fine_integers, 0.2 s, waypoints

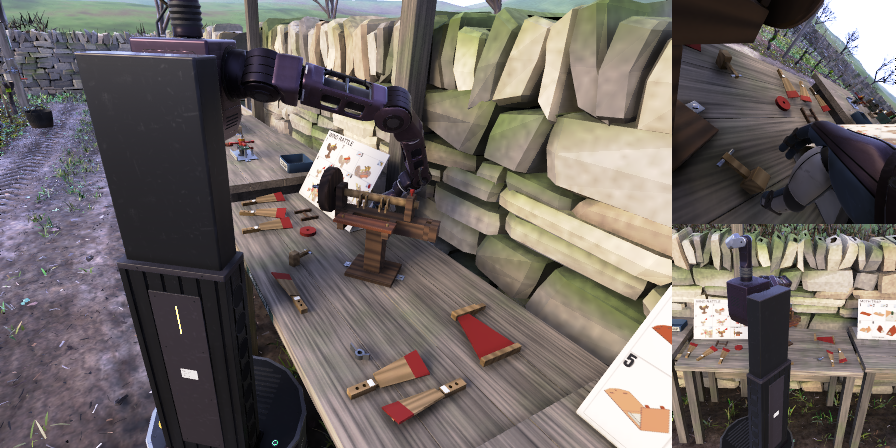R 312 -448 90, 0 0 -100, 30 96 0, 50, tips 12 8 104, 20 72 105, 5 70 105, -9 34 55, -18 32 50. Base. Camera -794 -479 617, 88 14 -44, 17 -98 3
31158,-44798,8974,-4710,-31044,6,5041,1215,794,10447,1981,7188,10503,518,7001,10536,-857,3365,5505,-1829,3240,4971,0,0,0

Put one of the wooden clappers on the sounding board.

31088,-44798,6017,-4704,-31043,6,4342,1215,1226,10435,1981,6603,10502,518,6600,10520,-863,3367,5512,-1806,3241,4979,-3,5,0
